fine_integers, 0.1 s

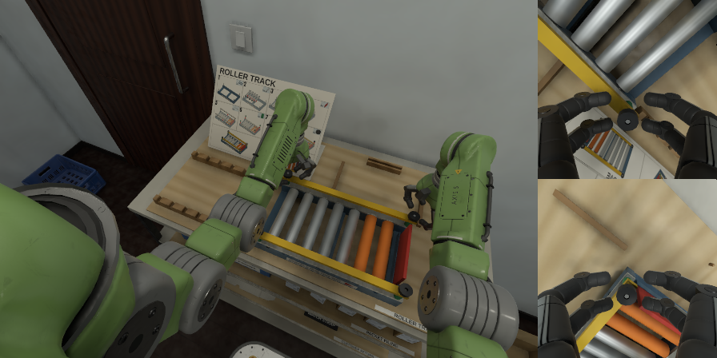R 620 -203 991, 5 -7 -100, -77 -63 0, 37, tips 19 -26 131, 18 27 131, -18 26 131, -18 -26 130. L 597 176 985, -6 -6 -100, -72 70 0, 37, tips 19 26 131, 18 -27 131, -18 -26 130, -18 26 130. Base. Head 24 52. Camera 104 31 1633, 56 25 -79, 41 -91 0
62043,-20261,99112,27995,-13289,1161,3706,1867,-2632,13087,1842,2674,13067,-1842,2600,13079,-1842,-2635,13047,59685,17639,98489,11964,-28214,437,3683,1870,2626,13094,1842,-2657,13078,-1842,-2573,13017,-1842,2619,13040,0,0,0,4202,9067

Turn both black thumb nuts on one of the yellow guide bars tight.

62644,-19495,99106,30767,-5517,1386,3708,1866,-2626,13088,1842,2682,13059,-1842,2627,13090,-1842,-2625,13056,60505,17154,98335,18856,-24254,844,3662,1842,2622,13100,1842,-2679,13069,-1842,-2566,12996,-1842,2559,12978,3,-12,1,4198,9067
